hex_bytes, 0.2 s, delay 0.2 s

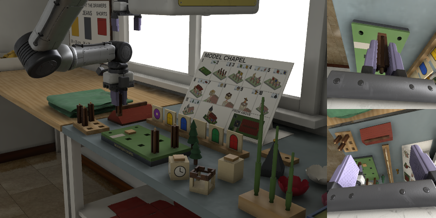R -152 101 1677, 0 100 0, 79 0 61, 94. L -155 334 1358, -1 100 0, 81 1 58, 18. Base. Camera 459, 0 26 97, 100 -1 0

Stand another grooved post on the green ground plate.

8008008008008008000005A488580E8078037E8FFF800800800
